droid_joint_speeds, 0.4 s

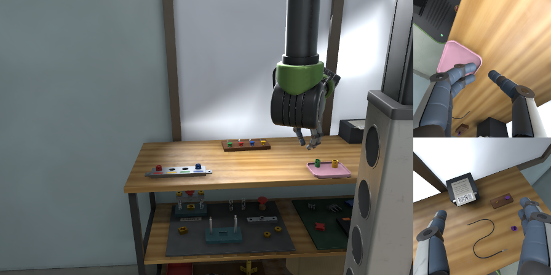R joints 2 -3 106 43 -64 70, 606 -175 203, 71 -6 -71, -9 -100 0, 126, tips 0 -75 146, 12 74 147, -12 74 147. L joints -17 -5 101 -30 -73 -119, 468 144 88, 0 -8 -100, 77 63 -5, 22, tips 0 20 145, 12 -19 147, -12 -19 147. Torso joints 736. Base. Camera -615 285 494, 92 18 -34, 18 -98 -3

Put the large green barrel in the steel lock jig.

[0.00, 0.00, 0.00, 0.00, 0.00, 0.00, 0.00, 0.000, 0.000, 0.000, 0.000, 0.000, 0.000, 0.000, 0.000, 0.000, -0.11, 0.09, -0.28, 0.01, 0.08, 0.03, 0.82, 0.000, 0.000, 0.000, 0.000, 0.000, 0.000, 0.000, 0.000, 0.000, 0.000, 0.000, 0.000, 0.000]
